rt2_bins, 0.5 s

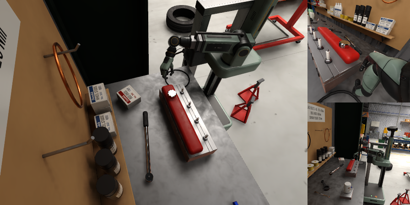R 54 -478 103, 32 10 -94, 50 -86 8, 15, tips 17 26 107, 17 68 108, 6 43 74, -10 40 66. Camera 762 -833 1011, -51 18 -84, 31 95 2

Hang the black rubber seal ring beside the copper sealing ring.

0 122 141 108 139 123 127 215 128 128 128 128 128 128 128 128 128 128 128 128
